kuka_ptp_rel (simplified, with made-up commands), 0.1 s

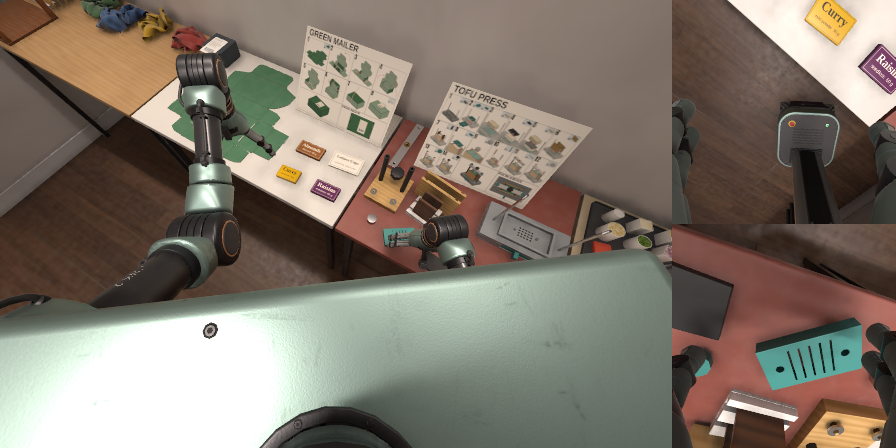R joints -21 11 107 11 -76 -71, 340 -278 57, 17 3 -98, 27 96 8, 122, tips 0 -70 145, 12 69 147, -12 69 147. L joints 37 -6 76 -5 -113 92, 590 194 266, 0 0 -100, 0 -100 0, 126, tips 0 75 145, 12 -74 147, -12 -74 147. Torso joints 945. Base. Camera 112 -8 832, 39 -4 -92, -11 -99 0

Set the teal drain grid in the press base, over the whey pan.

R: PTP_REL {A1 1.78, A2 -1.91, A3 -1.63, A4 -2.48, A5 0.14, A6 -3.28}
L: PTP_REL {A1 -0.09, A2 -0.04, A3 0.20, A4 -0.06, A5 -0.09, A6 -0.01}
